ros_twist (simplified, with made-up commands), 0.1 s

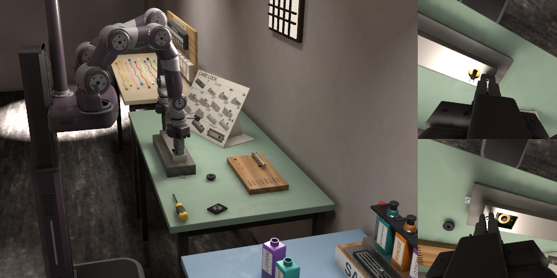R 386 -90 91, 2 3 -100, -44 90 2, 8. L 384 195 92, -1 0 -100, -26 97 0, 8. Base. Camera 19 -2016 938, 23 90 -38, 97 -25 0

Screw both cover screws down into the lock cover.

right_twist: {linear: {x: 0.000, y: 0.000, z: 0.000}, angular: {x: 0.00, y: 0.00, z: 0.00}}
right_gripper: {position: 0.007}
left_twist: {linear: {x: -0.003, y: -0.002, z: 0.001}, angular: {x: 0.00, y: 0.00, z: 0.00}}
left_gripper: {position: 0.007}
cmd_vel: {linear: {x: 0.000, y: 0.000}, angular: {z: 0.00}}
